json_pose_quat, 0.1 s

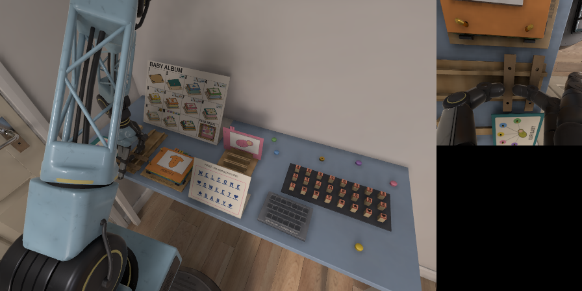R 513 303 818, -5 1 -100, -99 10 5, 13, tips 0 -20 158, 30 118 163, 0 16 160, -30 119 162. Base. Camera 51 -281 1540, 63 26 -73, 34 -94 -4
{"arm": {"position": [0.513, 0.303, 0.818], "rotation": [0.016, 0.671, -0.741, -0.023], "gripper": 0.013, "thumb": [0.000, -0.020, 0.158], "index": [0.030, 0.118, 0.163], "middle": [0.000, 0.016, 0.160], "ring": [-0.030, 0.119, 0.162]}, "base": [0.000, 0.000, 0.000]}

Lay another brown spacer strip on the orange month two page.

{"arm": {"gripper": 0.000, "thumb": [0.000, -0.018, 0.157], "index": [0.030, 0.120, 0.161], "middle": [0.000, 0.014, 0.159], "ring": [-0.030, 0.116, 0.164]}}
